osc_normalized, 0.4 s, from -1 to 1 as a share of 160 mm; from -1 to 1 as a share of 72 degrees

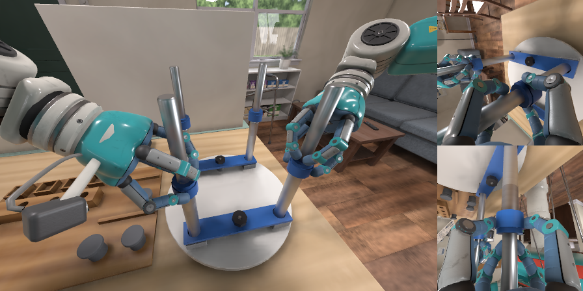R 324 -173 1010, -44 61 -66, -85 -4 52, 32, tips 0 -33 123, 32 0 123, 0 12 116, -12 0 116. L 316 7 1009, 2 -76 -65, -72 44 -54, 29, tips 0 31 123, 11 0 116, 0 -11 116, -33 0 123. Base. Head -8 36. Camera 163 -12 1171, 80 -11 -59, -14 -99 0

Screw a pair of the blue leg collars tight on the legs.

[0.022, 0.010, -0.002, -0.003, 0.002, -0.307, 0.73, 0.000, 0.000, 0.000, 0.000, 0.000, 0.000, 0.000, 0.000, 0.000, 0.000, 0.000, 0.000, -0.032, 0.011, -0.002, 0.002, 0.000, -0.326, 0.77, 0.000, 0.000, 0.000, 0.000, 0.000, 0.000, 0.000, 0.000, 0.000, 0.000, 0.000, 0.000, 0.000, 0.000, 0.000, 0.000, 0.000]
